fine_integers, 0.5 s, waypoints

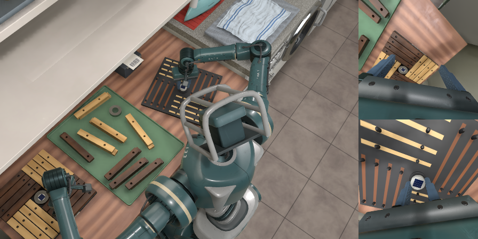R 444 -309 891, 1 0 -100, 58 82 1, 33. L 321 432 1058, 0 0 -100, -53 85 0, 110. Base. Camera -206 563 2399, 31 -41 -86, -73 -68 6
44383,-30870,89054,9483,29896,86,3343,32108,43200,105759,8702,-30170,-42,11000,0,0,0

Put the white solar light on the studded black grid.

44295,-30784,88061,9481,29896,85,127,32107,43200,105764,8702,-30171,-43,11000,-8,-6,0
